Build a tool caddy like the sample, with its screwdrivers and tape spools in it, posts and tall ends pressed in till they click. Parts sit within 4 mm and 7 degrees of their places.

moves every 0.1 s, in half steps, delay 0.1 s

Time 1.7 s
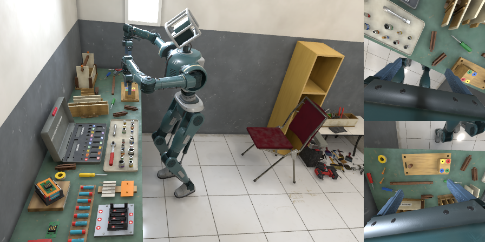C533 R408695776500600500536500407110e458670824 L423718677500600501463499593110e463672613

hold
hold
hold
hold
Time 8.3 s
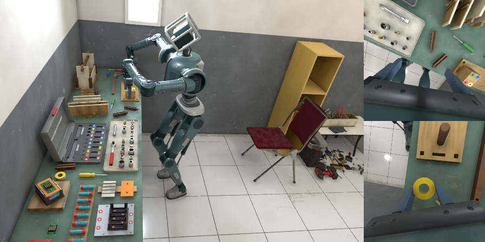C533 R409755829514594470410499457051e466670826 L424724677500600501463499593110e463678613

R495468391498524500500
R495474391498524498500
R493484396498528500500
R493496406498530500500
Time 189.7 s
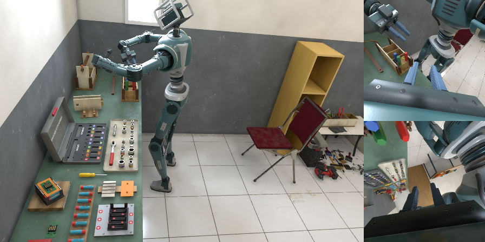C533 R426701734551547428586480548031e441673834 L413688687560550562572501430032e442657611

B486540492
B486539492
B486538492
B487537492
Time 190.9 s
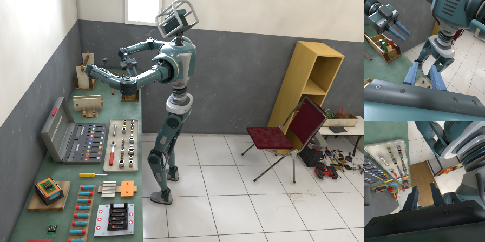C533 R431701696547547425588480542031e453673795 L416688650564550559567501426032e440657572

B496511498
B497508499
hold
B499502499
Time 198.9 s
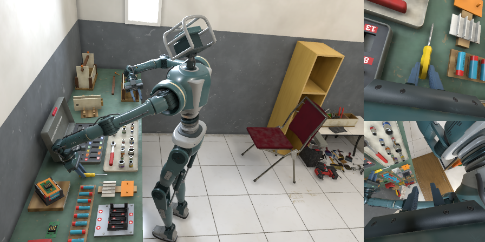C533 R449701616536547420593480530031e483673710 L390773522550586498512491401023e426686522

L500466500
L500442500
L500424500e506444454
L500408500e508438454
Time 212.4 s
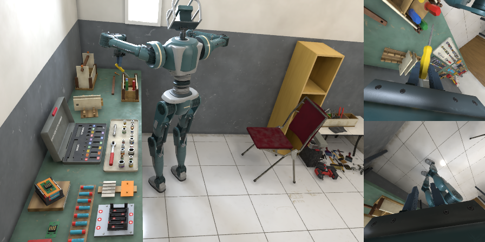C533 R529709835496596474594495467031e601658824 L399703741498580440565456439022e386639704

L546490520485474527500e520474564
L544490520486474525500
L542490519486476525500
L542492517484476525500
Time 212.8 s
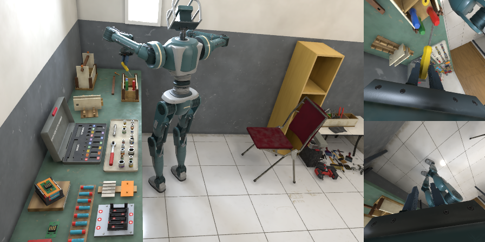C533 R529709835496596474594495467031e601658824 L409701745496572431583464457022e390635717

L539494515484474525500
L535494514485474527500
L533496512485476527500
L530496511484476525500e524494544
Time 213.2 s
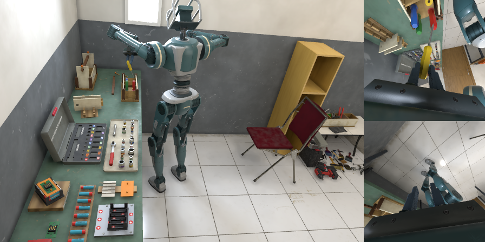C533 R529709835496596474594495467031e601658824 L417700748496563422595478477022e395635728

L528498511484476525500
L526502512486476525500
L522514508487480521500
L515524505491484516500
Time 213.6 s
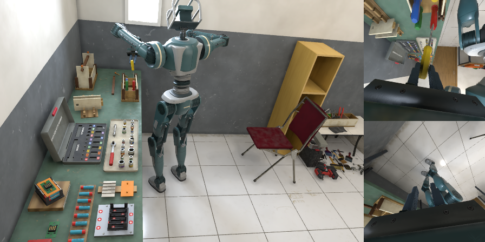C533 R529709835496596474594495467031e601658824 L423700750499553415600494495022e399635736

L509542503496492509500
L504554501
L500560500e503534518
L500560500500500500500
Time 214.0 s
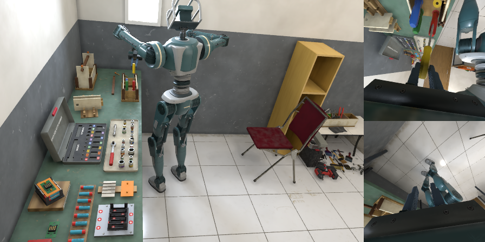C533 R529709835496596474594495467031e601658824 L424709751501550414600499500022e400642740

L500552500
L500542500e497534505
L500524498
hold
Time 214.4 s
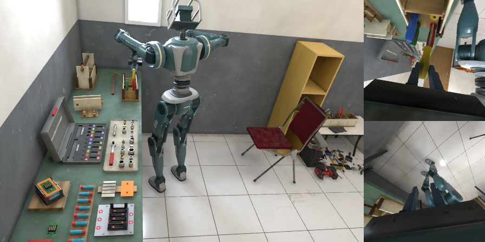C533 R529709835496596474594495467031e601658824 L424719751501550414600499501022e400648742

hold
L500498502
L500500502
L500506502
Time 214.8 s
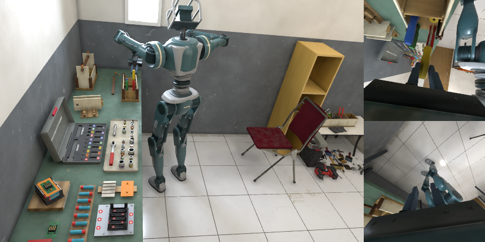C533 R529709835496596474594495467031e601658824 L424720751501551414600499501022e400648742

L500514502500500502500
L500516500
L500514500
L500514500
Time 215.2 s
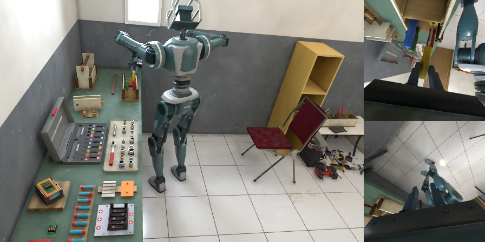C533 R529709835496596474594495467031e601658824 L424723751500551414600500501022e401650743

L500518500
L500534500
L500552500
L500562500
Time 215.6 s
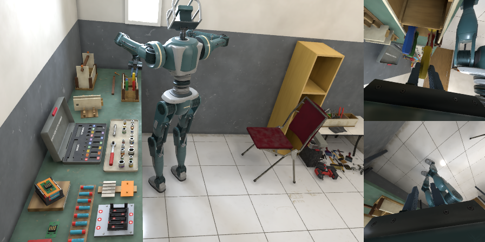C533 R529709835496596474594495467031e601658824 L424730751501550414600500501022e401655744

L500562500e513536514
L500544500
L500526500
L500512500
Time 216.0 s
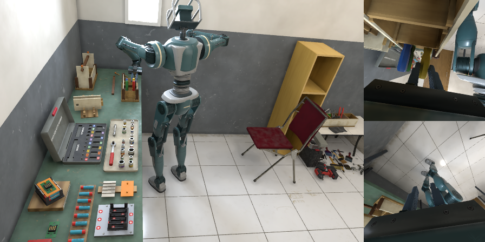C533 R529709835496596474594495467031e601658824 L424739751500551414600500501022e403661746

hold
hold
L500500500502500500511
hold
L500500500500500500500
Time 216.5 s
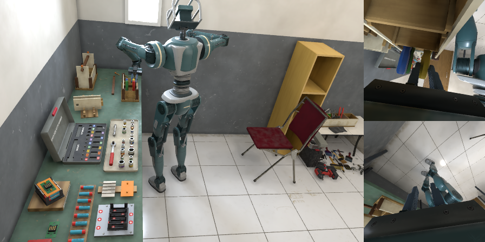C533 R529709835496596474594495467031e601658824 L424740751501551414600500501029e403662746

hold
hold
hold
L499486508
L499470516
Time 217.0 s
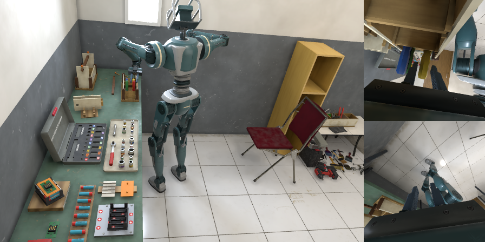C533 R529709835496596474594495467031e601658824 L424740751500551414600500501033e403661746

L499452529
L501440530
L500424522
L499418508500500500483e494446489
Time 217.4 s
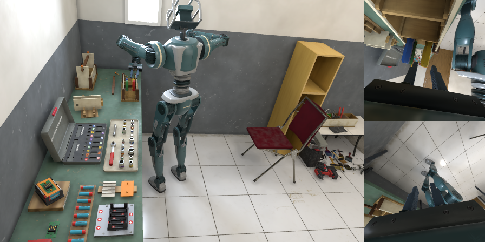C533 R529709835496596474594495467031e601658824 L424729757500551414600500501033e404655747

L500430500e496450491
L502452498
L500476500
L500492500
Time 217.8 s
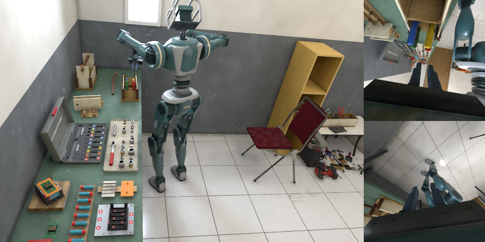C533 R529709835496596474594495467031e601658824 L424716757500551414600500500016e403647745

hold
L500500500
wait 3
L496502501502496500500
L488506502506490499500
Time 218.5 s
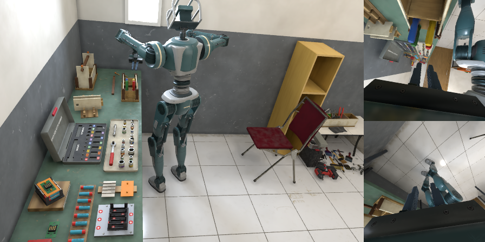C533 R529709835496596474594495467031e601658824 L424716757501551414600500501016e403647744

L478512504510482498500e477514476
L470516505512476500500e469520463
L460520503514470499500e465518453
L447522501518462501500e461516444
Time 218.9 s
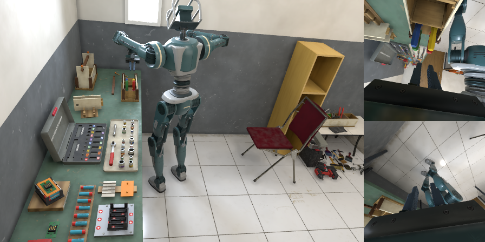C533 R529709835496596474594495467031e601658824 L418719758515558420598499518016e397650737

L437526497521456502500e457522430
L423528489521450506500e457524416
L411530479520444509500e459526410
L399530469520440511500e464528399
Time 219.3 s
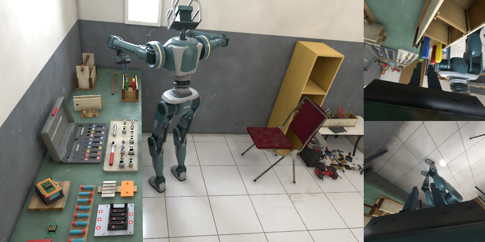C533 R529709835496596474594495467031e601659824 L402724756539570440586497551016e388655721

L390528455518436511500e469526394
Re500498500 L383528438515434516500e478524388
L380524420513434518500e486520389
L381524402509434519500e496514389
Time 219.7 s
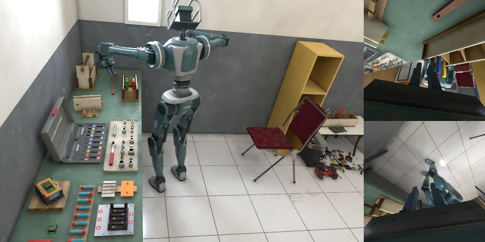C533 R529709835496596474594495467031e601658824 L378730744553580471553496585016e384660698

L384518387505434519500e507510389
L392512375504436520500e513506394
L405508369502442520500e520506399
L417502367498446521500
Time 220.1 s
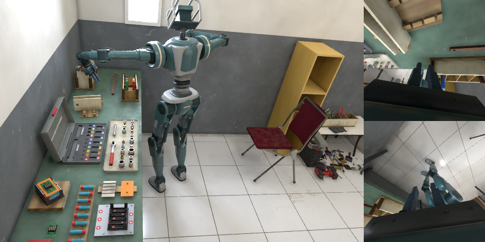C533 R529709835496596474594495467031e601657824 L355733718548587498510497599016e386662676

L432500372495452519500
L447496384497458517500
L460494400496466513500
L471492420496474511500
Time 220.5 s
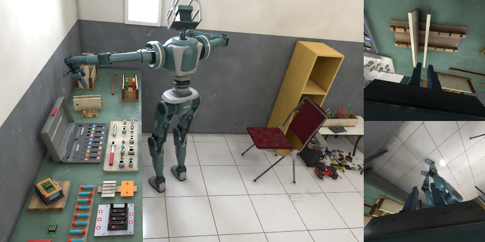C533 R529709835496596474594495467031e601658824 L343732694537593509478499598016e391661662

L482494444497482507500
L490496469499490504500
hold
L500500500
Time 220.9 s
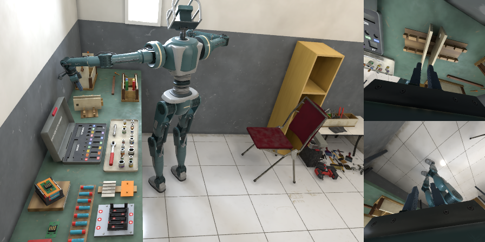C533 R529709835496596474594495467031e601658824 L341731686532594511470499595016e393660658

hold
hold
L500516500
L500534500
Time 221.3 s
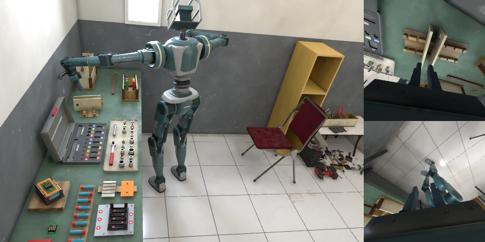C533 R529709835496596474594495467031e601658824 L341732686532594511470499595016e392661659

L500556500
L502570502
L504568501
L504556501
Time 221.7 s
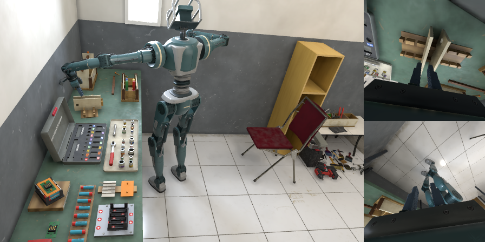C533 R529709835496596474594495467031e601658824 L341745686533594511470499595016e390664663

L504546501
L507544503
L507540503
L507534503
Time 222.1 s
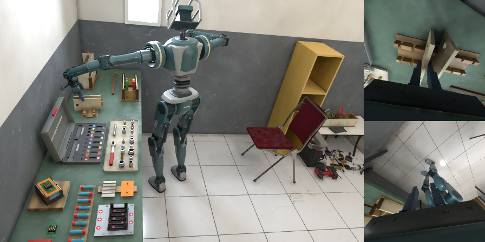C533 R529709835496596474594495467031e601658824 L343755687533594511470499595016e390668666

L504518499
hold
L500500500
L500500500500500500484
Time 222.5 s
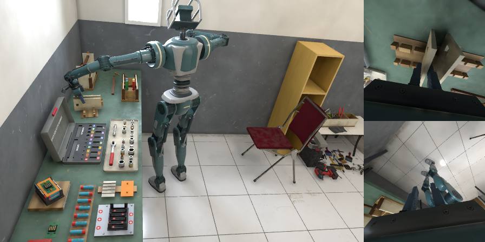C533 R529709835496596474594495467031e601658824 L343757686532594511470499595016e390669667

hold
hold
hold
hold
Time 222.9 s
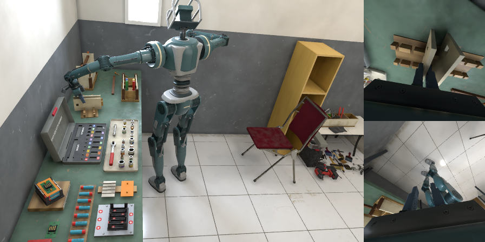C533 R529709835496596474594495467031e601658824 L343757686532594511470499595008e390669667

hold
L500482500
L500462500
L500438502
L501420504
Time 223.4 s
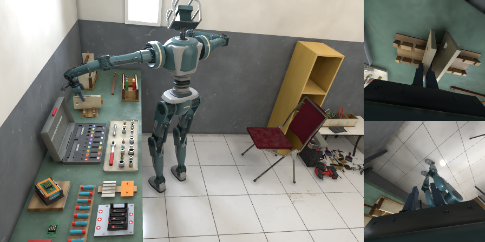C533 R529709835496596474594495467031e601658824 L343750687532594511470499595008e391665663

L504404511499500504500
L510396521498500511500
L518398533495502519500
L525404546494502525500
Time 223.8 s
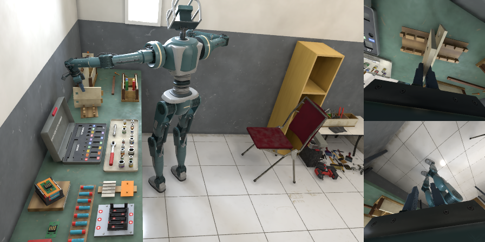C533 R529709835496596474594495467031e601658824 L345729691525597509470499596008e396659652

L531416559493502530500
L537424569493502530500
L542434576493504530500
L545440579495504527500
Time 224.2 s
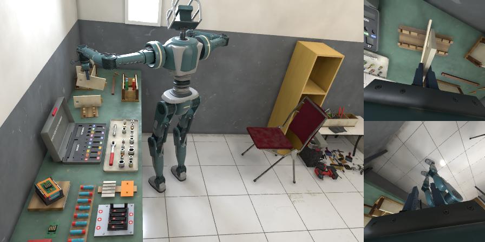C533 R529709835496596474594495467031e601658824 L352713704502600503472498596008e401657646

L548448585495502527500
L548454589495502527500
L550460588493502528500
L551464590494502525500
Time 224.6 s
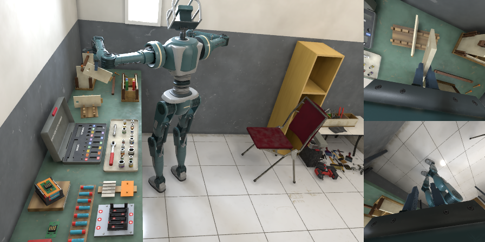C533 R529709835496596474594495467031e601658824 L362703722482598498475497597008e396657652

L551470592494502525500
L553474592494502525500
Re500502500 L553478592494502525500e461486600
L553482594494502525500e466480616
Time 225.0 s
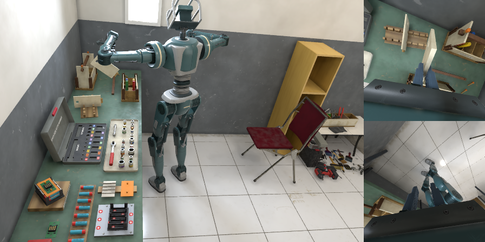C533 R529709835496596474594495467031e601658824 L373697741464593495477497597008e388657670

L553484594494502525500e474482625
L558490595494502525500e485470633
L556492596494502525500e498452635
L555492594495502527500e515438638
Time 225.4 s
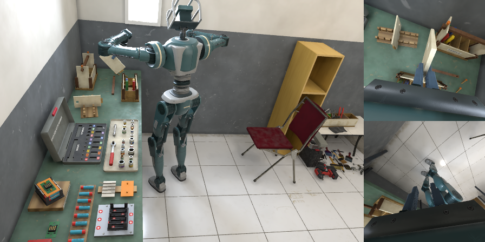C533 R529709835497596474594494467031e601659824 L385695761447584491478497598008e384650697

L555498594495502527500e531436641
L555502594493502528500e552434645
L556506596493504528500e573436645
L556508596493504530500e592444640
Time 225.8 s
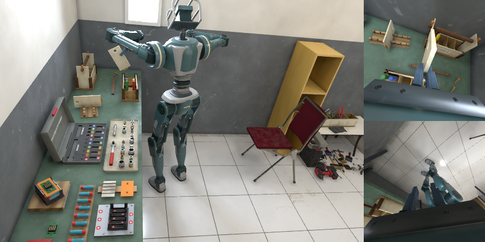C533 R529709835497596474594495467031e601658824 L396695781431571487480498598008e394636727

L555514592494504534500e608462635
L553520590492504536500e610498627
L550530585492504536500e603536612
L546542575492504536500e598560594
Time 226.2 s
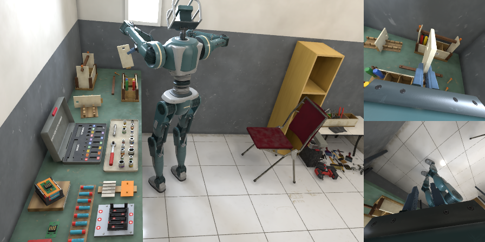C533 R529709835496596474594495467031e601658824 L407699799415551485482499598008e416635753

L537556556493504530500e584572574
L525566540494504521500
L514562522
L505548507
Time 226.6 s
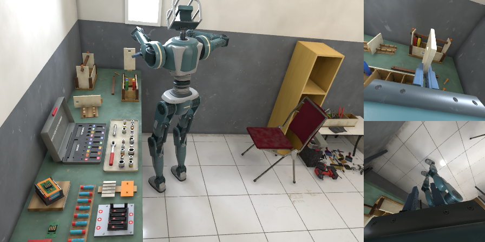C533 R529709835496596474594495467031e601659824 L413712808408535485484500599008e430649765

L500526500500500500500
hold
hold
hold
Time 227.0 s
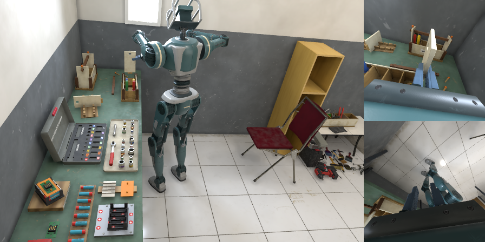C533 R529709835496596474594495467031e601659824 L413715809408535485484500599008e430652765

L498508498
L498516498
L498518500
L500514502
L502514500
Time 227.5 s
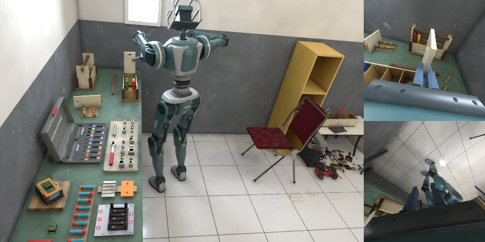C533 R529709835496596474594495467031e601659824 L412718809408535484483500599008e430654766

L502520500
L500540500
L498560500
L500570500e506566499
